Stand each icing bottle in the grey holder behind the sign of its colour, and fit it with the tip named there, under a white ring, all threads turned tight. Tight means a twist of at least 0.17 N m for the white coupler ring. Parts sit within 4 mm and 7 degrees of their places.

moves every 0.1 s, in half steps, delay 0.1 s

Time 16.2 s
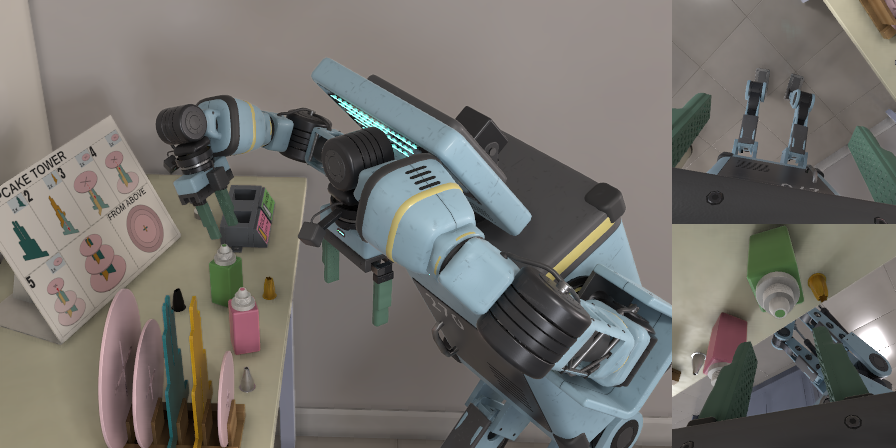C531 R448733636533593482548500588046e485710692 L508689519500600500446500584110e556656462

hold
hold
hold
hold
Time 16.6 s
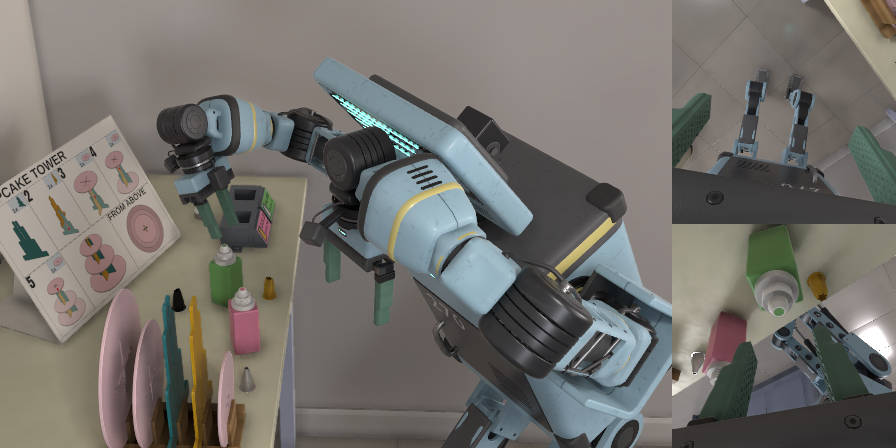C531 R449732635532593482548500588046e485709692 L509689519500600500446500584110e556656462

hold
hold
R499504502505500508524
R497508501510498518500
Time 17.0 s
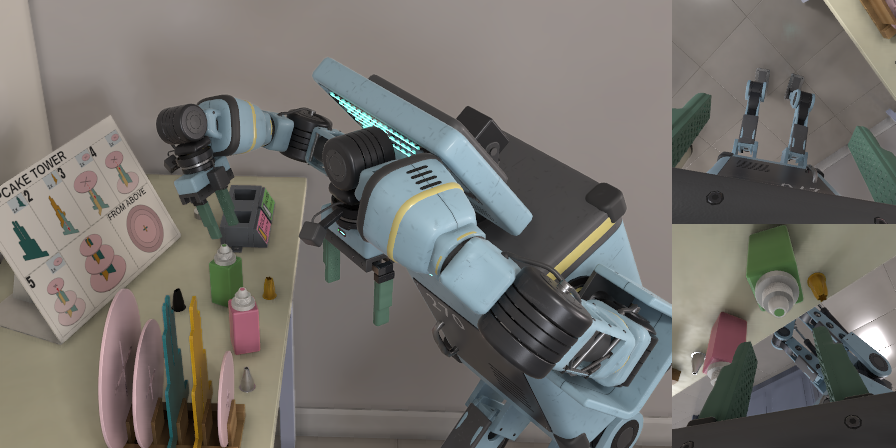C531 R449732636532593483548500588046e485709692 L509689519500600500446500584110e556656462

R497512501517498532500
R498516503521498542500
R498512503518498535500
R497508501512498522500
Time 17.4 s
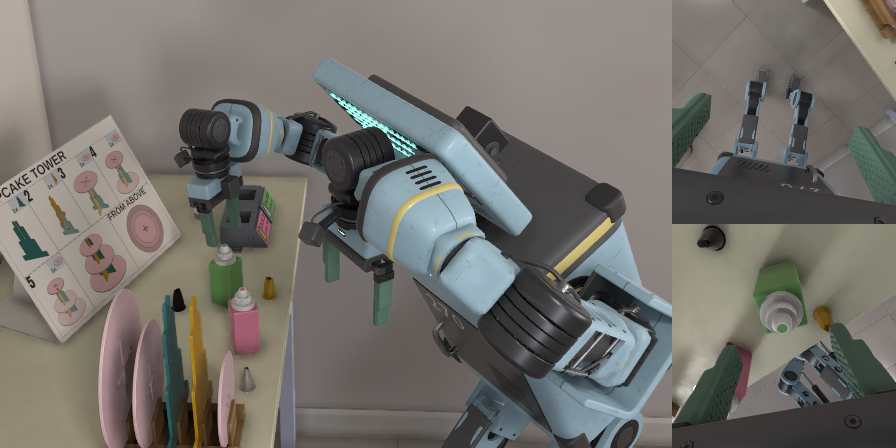C531 R448735636508600496546500589070e488712693 L509689519500600500446500584110e556656462

R497504501507500512500
R500502500502500504500
hold
hold
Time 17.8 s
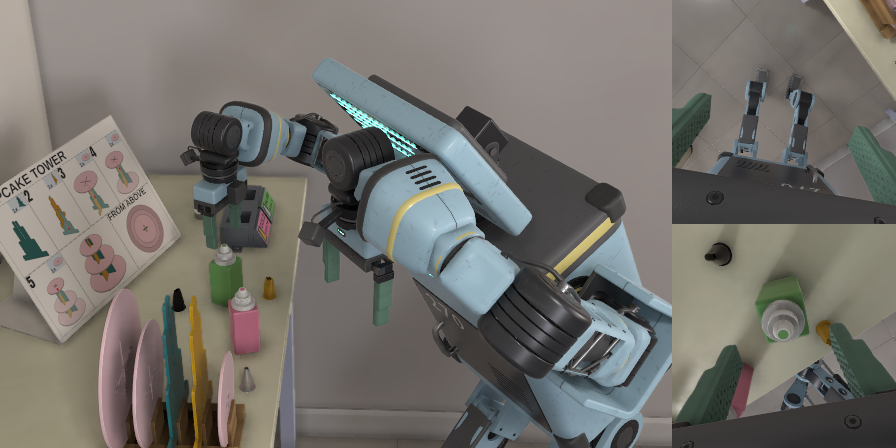C531 R448736636500600500546500589070e488713694 L509689519500600500446500584110e556656462

R499512502
R499526502500502500500
R500544500500504500500
R500558500
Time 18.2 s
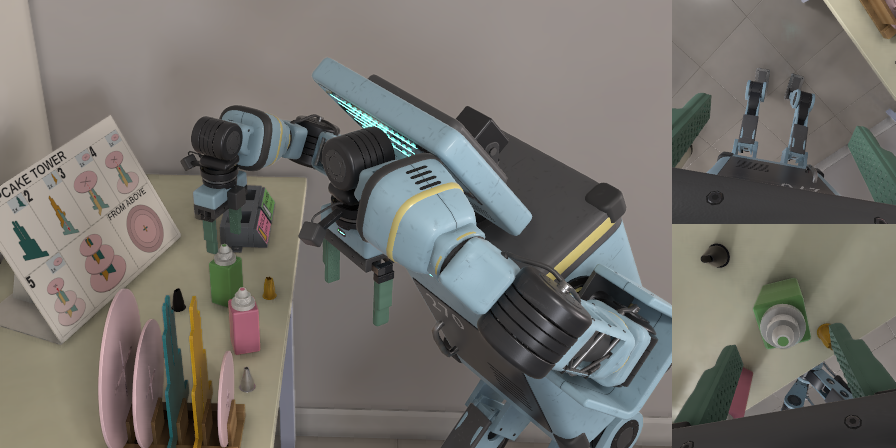C531 R448740636500600500547500588070e489714694 L509689519500600500446500584110e556656462

R500564500
R500562500
R500550500
R501532498
